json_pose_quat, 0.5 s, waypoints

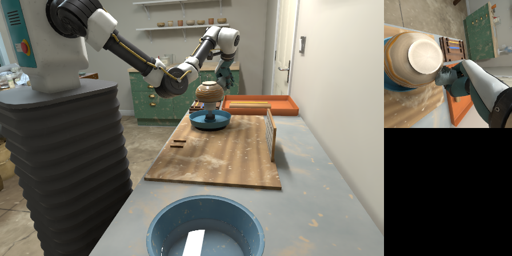R 560 -350 182, 20 -30 -93, 40 90 -20, 0, tips 16 46 121, 22 59 125, 4 56 125, -13 51 122, -28 54 109. Base. Camera -405 -890 412, 73 58 -36, 60 -80 -5
{"arm": {"position": [0.560, -0.350, 0.182], "rotation": [0.130, 0.189, 0.965, -0.128], "gripper": 0.000, "thumb": [0.016, 0.046, 0.121], "index": [0.022, 0.059, 0.125], "middle": [0.004, 0.056, 0.125], "ring": [-0.013, 0.051, 0.122], "little": [-0.028, 0.054, 0.109]}, "base": [0.000, 0.000, 0.000]}

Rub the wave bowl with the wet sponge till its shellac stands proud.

{"arm": {"position": [0.578, -0.313, 0.136], "rotation": [0.047, 0.088, 0.989, -0.112], "thumb": [0.018, 0.067, 0.111], "index": [0.020, 0.041, 0.118], "middle": [0.005, 0.049, 0.121]}}
